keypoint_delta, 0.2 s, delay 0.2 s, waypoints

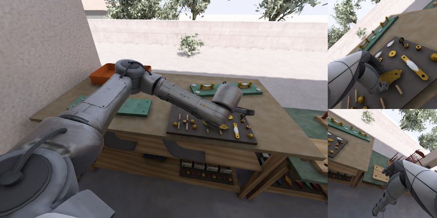R 612 229 82, 0 100 0, 49 0 87, 104, tips 9 -10 133, 25 112 135, 7 113 135, -11 113 131. L 251 442 450, -1 100 0, -31 0 -95, 31, tips 15 -28 134, 26 -73 135, 6 -76 135, -11 -46 60. Base. Head 29 39. Camera 483, 0 63 78, 100 0 0

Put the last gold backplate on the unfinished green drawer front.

R500500500500500500501500500 L500499501505500513496500485t501483495i499507498m500507498r500501501 E499500
